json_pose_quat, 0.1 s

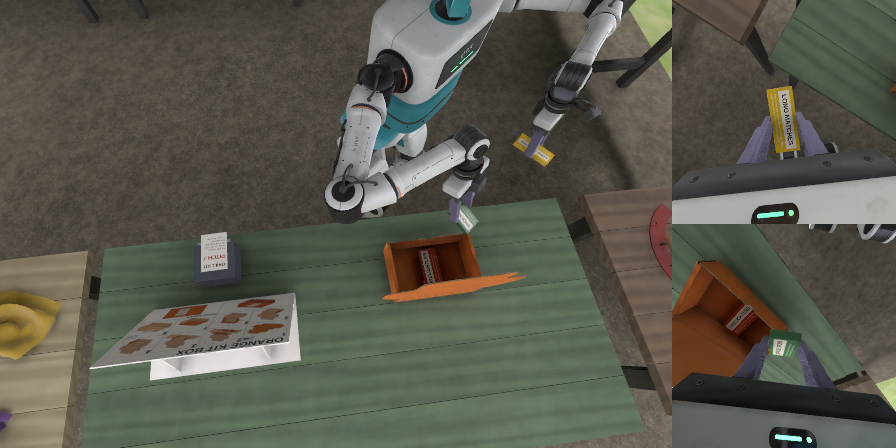R 398 -237 176, 31 0 -95, -1 100 0, 53. L 440 99 162, 21 1 -98, 0 -100 0, 44. Base. Camera 391 -756 1053, -23 27 -94, 73 68 1
{"right": {"position": [0.398, -0.237, 0.176], "rotation": [0.157, -0.003, 0.988, -0.001], "gripper": 0.053}, "left": {"position": [0.440, 0.099, 0.162], "rotation": [0.003, -0.995, -0.001, -0.104], "gripper": 0.044}, "base": [0.000, 0.000, 0.000]}

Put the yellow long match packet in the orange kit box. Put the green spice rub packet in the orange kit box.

{"right": {"gripper": 0.047}, "left": {"position": [0.440, 0.098, 0.162], "rotation": [0.002, -0.995, -0.001, -0.105], "gripper": 0.038}, "base": [0.010, -0.001, -0.127]}
